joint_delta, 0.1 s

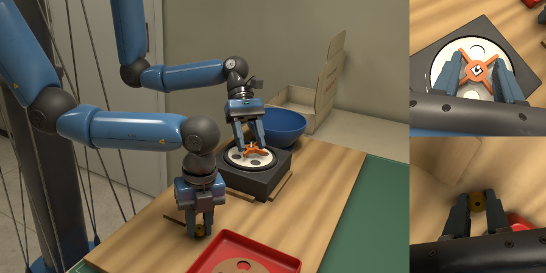R joints -17 21 76 0 -97 59, 541 -73 33, 0 1 -100, 66 75 1, 25. L joints 14 -4 109 39 -77 125, 521 185 115, 55 -50 -67, -67 -75 0, 45. Torso joints 767. Base. Camera 882 -565 557, -50 74 -46, 82 57 2

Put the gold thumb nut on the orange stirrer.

R500499527500474483475 L501505527496475520500 B500500500
